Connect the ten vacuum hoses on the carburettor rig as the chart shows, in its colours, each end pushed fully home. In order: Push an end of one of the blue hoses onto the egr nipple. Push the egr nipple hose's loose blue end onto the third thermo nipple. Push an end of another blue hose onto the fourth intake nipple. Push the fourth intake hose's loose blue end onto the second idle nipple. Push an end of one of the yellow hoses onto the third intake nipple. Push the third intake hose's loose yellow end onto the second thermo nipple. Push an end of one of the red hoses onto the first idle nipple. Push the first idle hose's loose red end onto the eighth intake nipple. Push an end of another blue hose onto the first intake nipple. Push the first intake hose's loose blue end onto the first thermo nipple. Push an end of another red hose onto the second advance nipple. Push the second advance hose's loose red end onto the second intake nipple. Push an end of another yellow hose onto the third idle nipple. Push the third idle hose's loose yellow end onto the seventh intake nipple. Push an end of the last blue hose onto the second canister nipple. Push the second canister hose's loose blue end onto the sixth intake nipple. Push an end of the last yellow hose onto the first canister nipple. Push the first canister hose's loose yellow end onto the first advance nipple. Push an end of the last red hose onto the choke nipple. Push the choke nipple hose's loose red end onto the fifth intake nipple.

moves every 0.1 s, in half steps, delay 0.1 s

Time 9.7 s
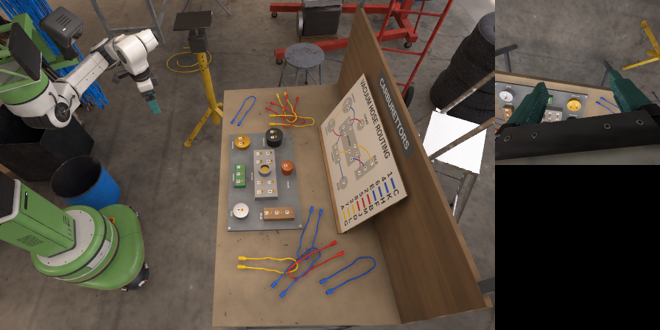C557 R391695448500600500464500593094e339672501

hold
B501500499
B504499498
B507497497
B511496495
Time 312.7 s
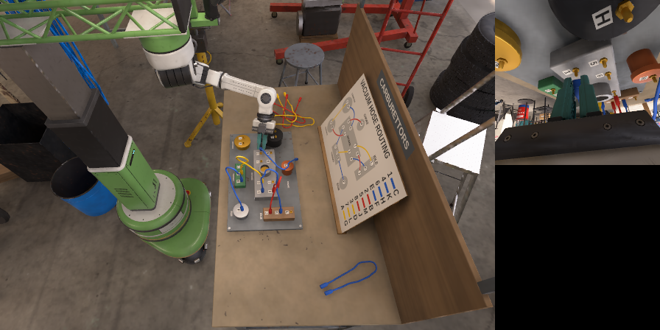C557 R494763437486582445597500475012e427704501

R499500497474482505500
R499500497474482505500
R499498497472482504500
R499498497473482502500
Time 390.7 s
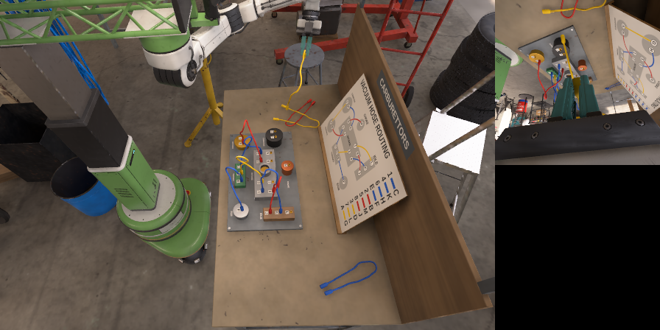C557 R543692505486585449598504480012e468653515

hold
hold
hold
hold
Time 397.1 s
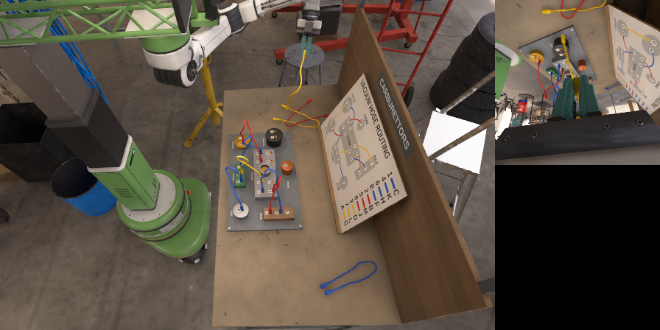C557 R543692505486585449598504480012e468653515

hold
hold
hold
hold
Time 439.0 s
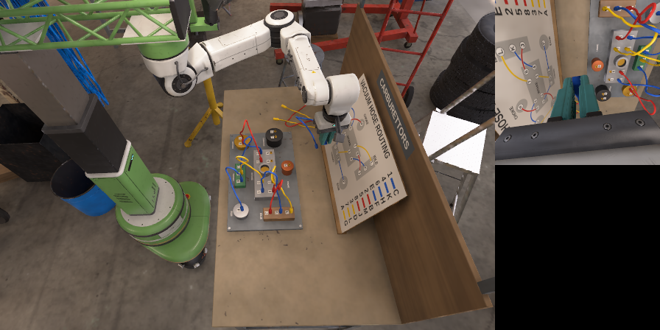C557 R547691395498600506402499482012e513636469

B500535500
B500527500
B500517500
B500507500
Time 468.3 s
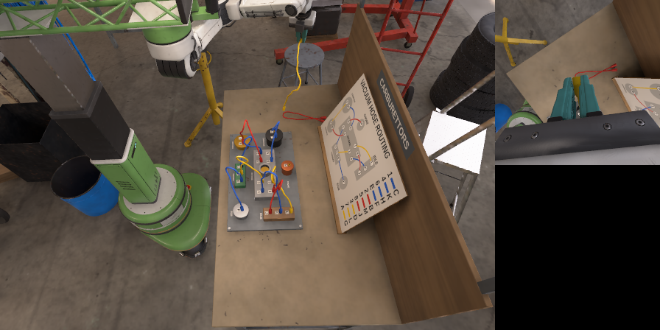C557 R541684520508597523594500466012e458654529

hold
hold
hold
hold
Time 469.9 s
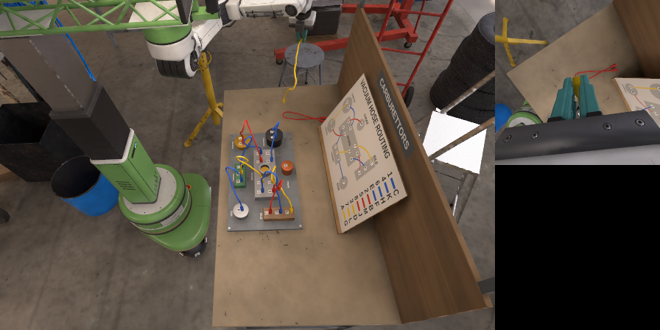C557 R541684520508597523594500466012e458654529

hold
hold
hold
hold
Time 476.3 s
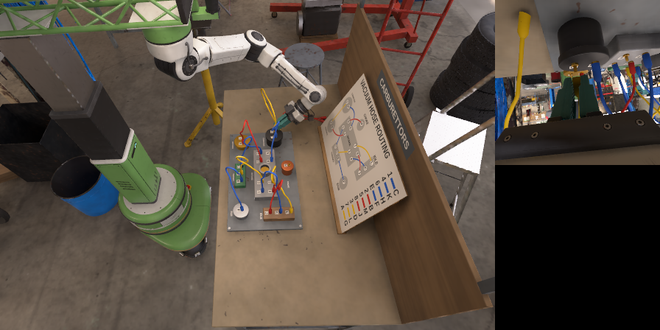C557 R512758464424561479526500404012e489677504

R500512500
R500512500
R500510500
hold
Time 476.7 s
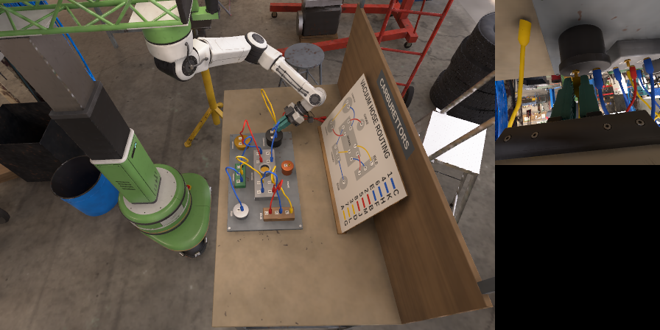C557 R512761464424561480526500403012e489678503

hold
hold
hold
R503506499
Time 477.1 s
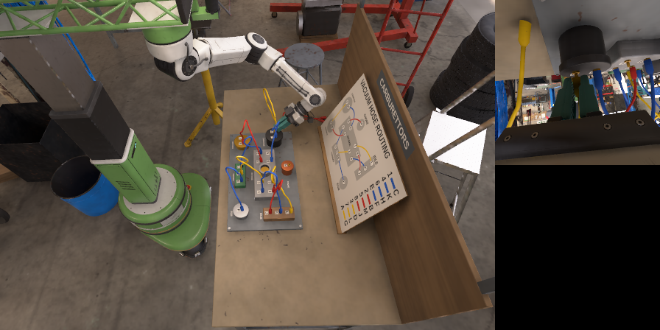C557 R512761464424561480526500403012e489678502

R503510499
R503514499
R503518499
R503524499
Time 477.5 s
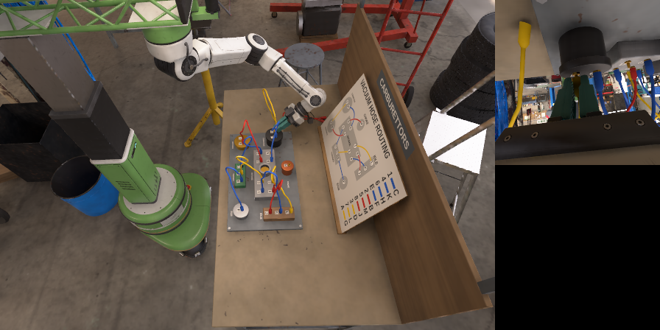C557 R512761464423560480526500403012e490679502

R503528499
R503522499
R503520499
R503510499
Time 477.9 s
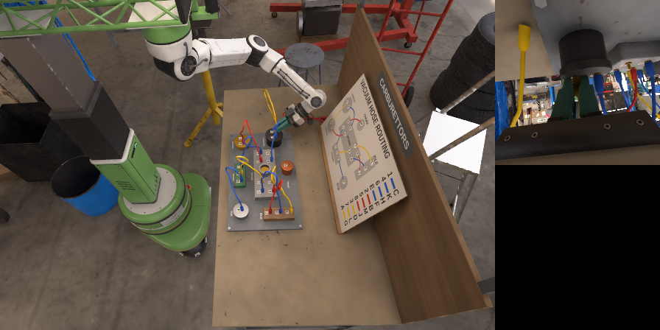C557 R512762464422559479526500403012e490680500

R503500499
R503498499501498494500
hold
hold
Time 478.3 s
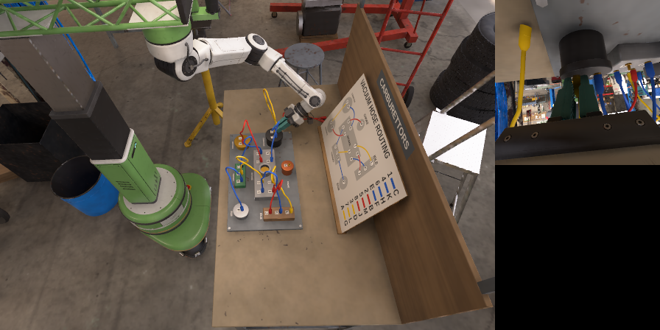C557 R512762464424561480526500404012e489679502

hold
hold
R501496498500500500500
R500496500499500502514
hold
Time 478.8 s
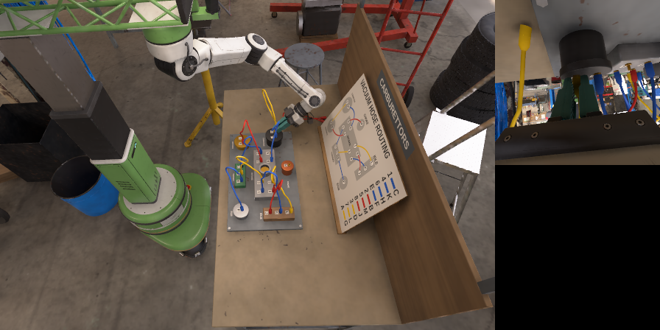C557 R512762464424562480526500404012e489679502

hold
hold
hold
hold
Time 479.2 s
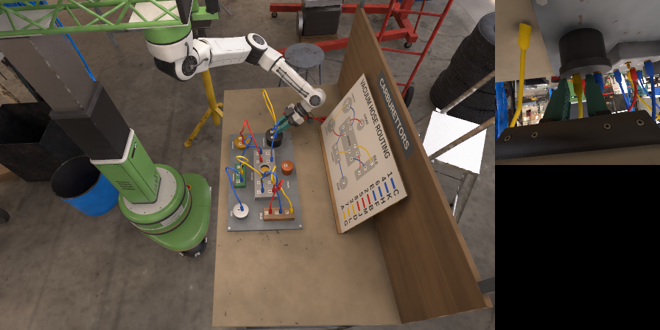C557 R512762464424561479526500404026e489679502

R501498498
R512482503
R526464511501500498504
R536460529499502494500e513464506
R538466545494504487500
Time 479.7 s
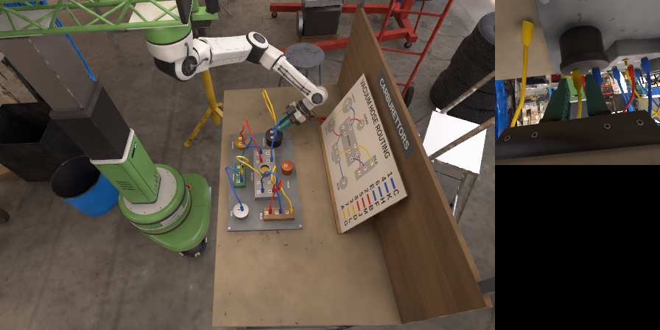C557 R515758465424561479526500404026e491677502

R531482545490506478500
R519498538487510471500
R511508531485512467500
R511510531486512465500
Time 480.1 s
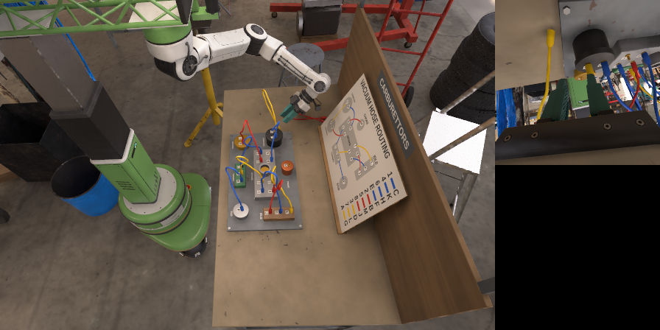C557 R521754474432571479521491403030e488671507

R510510530487514464500
R511512528489514465500
R510518530491514466500
R505526529491514469500
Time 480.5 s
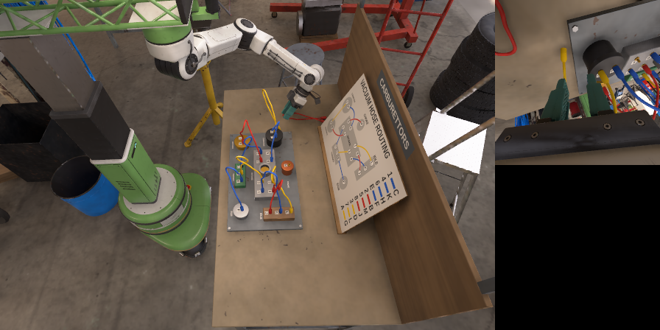C557 R524757481452585477505476403030e476670517

R495540516493510477500
R487546501496504488500
R489532495
R497512498501500498500
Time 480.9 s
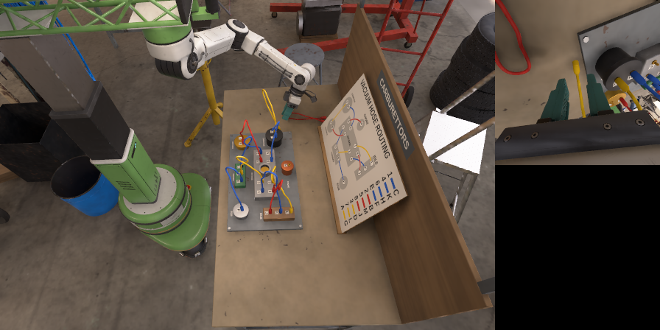C557 R523764484463590476496472404030e470673519

hold
hold
hold
R490522494498500499494
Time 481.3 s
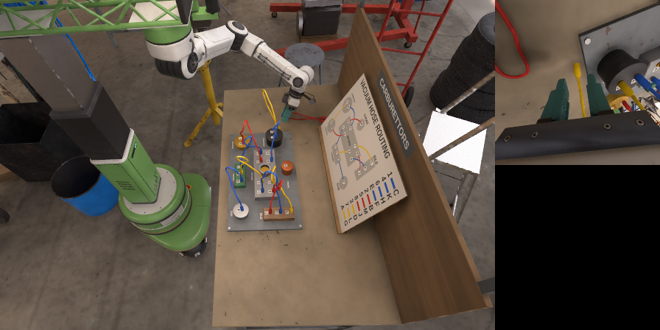C557 R523766484464590476496473404030e470674519

R480544487499500497500
R476552485499498497500
R481546488e485532490
R487538490
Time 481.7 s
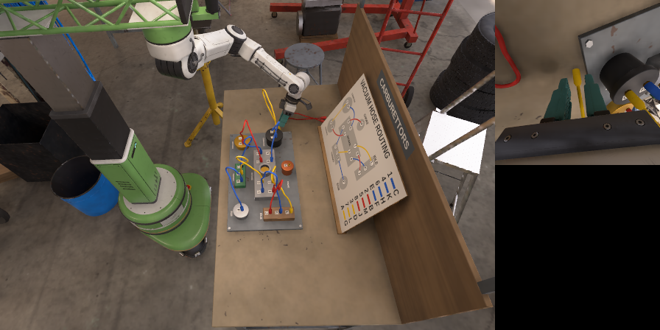C557 R519774482465590475496472404024e468678518

R491528492
R495516497
hold
hold
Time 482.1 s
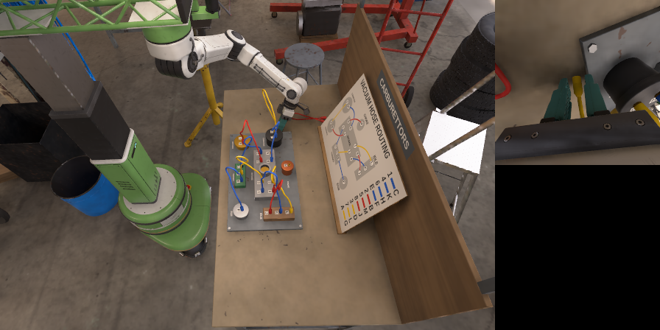C557 R517779480465590475496472404024e467682516

R500498500500500500476
hold
hold
hold
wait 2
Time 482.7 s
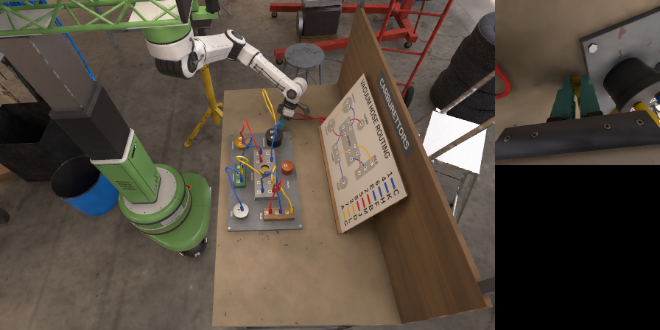C557 R517779480465590475496472404013e467682516

R498496499
R498474499
R497450501500498500500
R489434507499488502500
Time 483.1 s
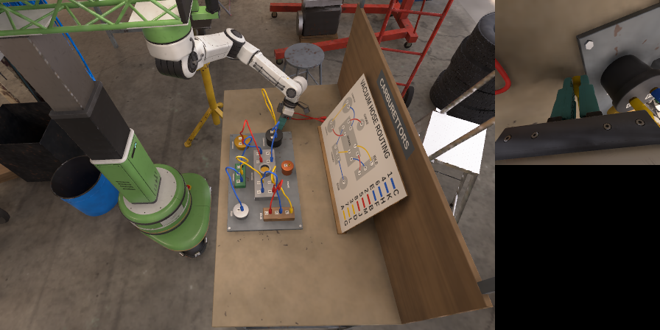C557 R517776480465590475496472404012e467681517

R474434512500478504500
R467446515499470509500
R464462513500466512500
R460474508500464512500e448494519
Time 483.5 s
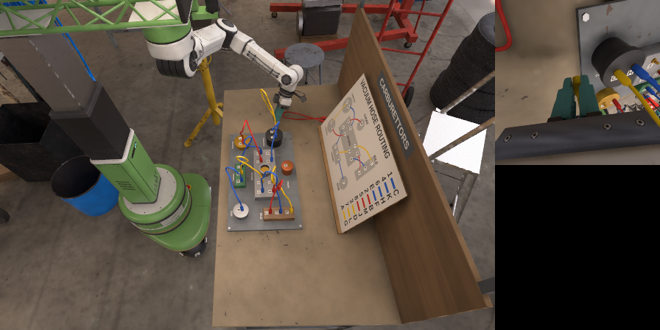C557 R512764483467589469514472405012e459674524

R456478503500464512500e444496517
R454480498499464513500e446494516
R453482492500464514500e450496512
R454486488500466514500
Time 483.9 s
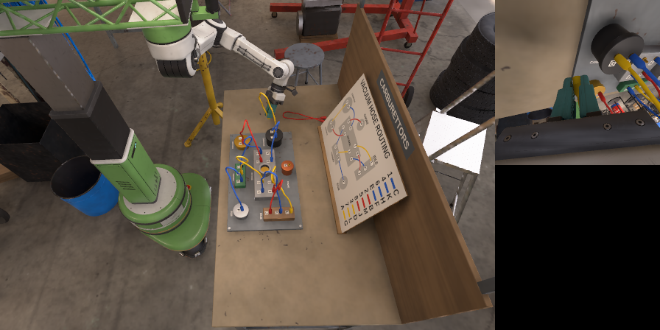C557 R501759483468586460544476414012e445672528

R453490485499466516500
R454490483498466518500
R454490483498466518500
R454492479498468518500
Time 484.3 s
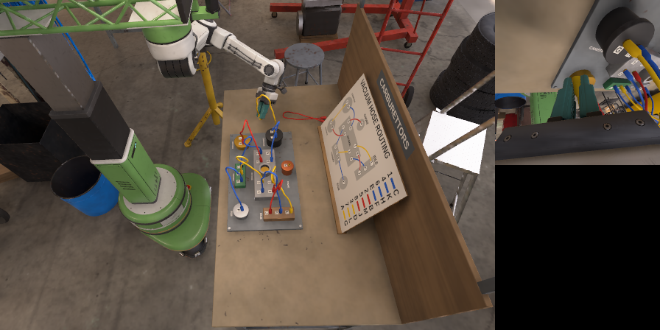C557 R493757480469582453564481426012e438671529

R457492475498468518500
R459492472498468518500
R458494469499468521500e456506499
R457494459499470521500
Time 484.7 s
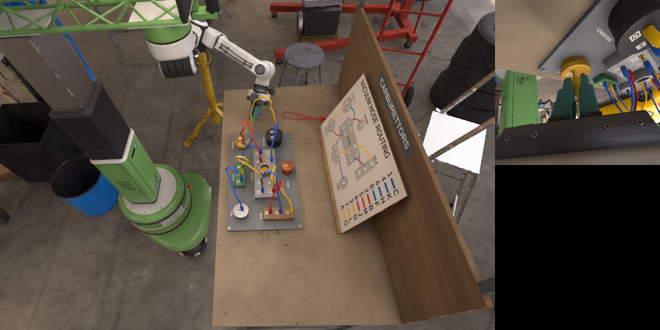C557 R484755474471578445582490443012e428671530

R456498449498472518500
R459510449498482511500
R463526453499492506500
R477538469
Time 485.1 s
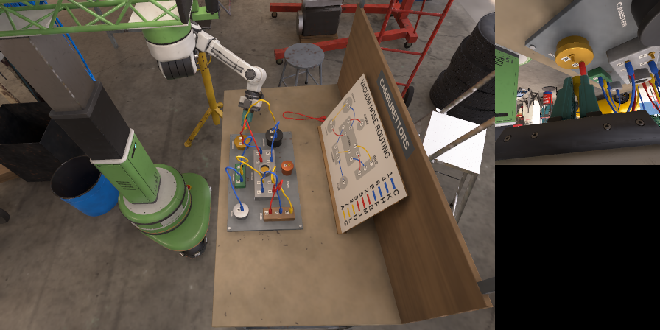C557 R475757465472574439591499458012e421673529

R491540488
R498526499
R500510500
Re495506497
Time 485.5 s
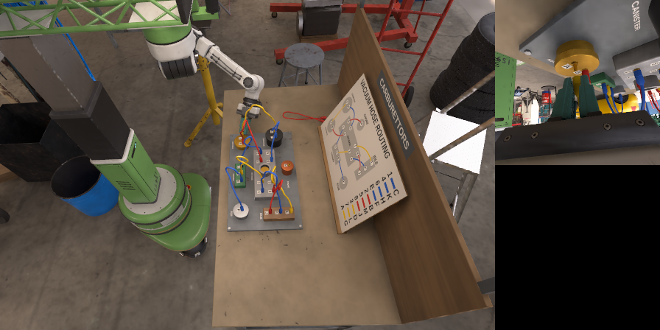C557 R473763462472574439591500458012e421677527

hold
hold
hold
R501506503
R501512503
